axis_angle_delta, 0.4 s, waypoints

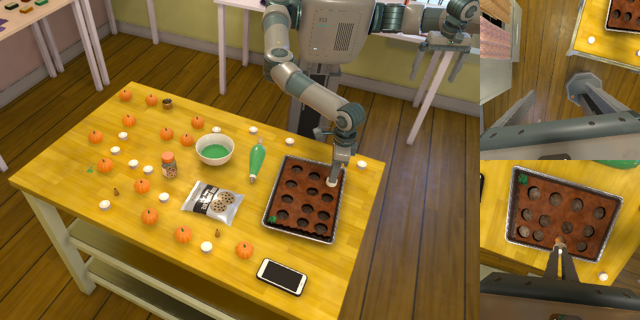R 773 -31 127, 1 0 -100, -99 13 -1, 8. L 429 325 323, 0 0 -100, 0 -100 0, 128. Base. Camera 1670 -302 1075, -71 -4 -71, -7 100 2

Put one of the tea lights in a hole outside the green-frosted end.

right position: 0.0 0.1 -2.7; gripper: 0.6
left position: 0.0 0.1 0.0
base: 0.0 0.0 0.0
